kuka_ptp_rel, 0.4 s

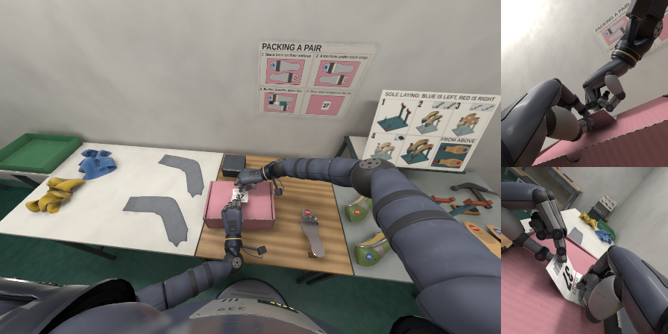R joints 72 8 -122 55 1 38 67, 518 90 124, -4 38 -93, -10 92 38, 0, tips 21 44 80, 17 47 124, 6 44 75, -10 40 66, -22 38 60. L joints -2 18 -58 87 -103 -71 124, 453 88 140, 91 5 -40, -39 -16 -91, 0, tips 15 -40 124, 16 -53 125, 7 -45 63, -10 -43 56, -22 -42 51. Torso joints 862. Base. Head 6 50. Camera 125 7 768, 64 6 -77, 10 -100 0

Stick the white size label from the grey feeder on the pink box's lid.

R: PTP_REL {A1 0.10, A2 0.11, A3 0.00, A4 0.35, A5 -0.01, A6 -0.23, A7 0.00}
L: PTP_REL {A1 -1.04, A2 0.47, A3 -0.19, A4 1.78, A5 -0.26, A6 -0.35, A7 -0.99}
L: SET_thumb({thumb_x -0.6, thumb_y 7.5, thumb_z -0.2})
L: SET_index({index_x -1.0, index_y -6.7, index_z 0.0})
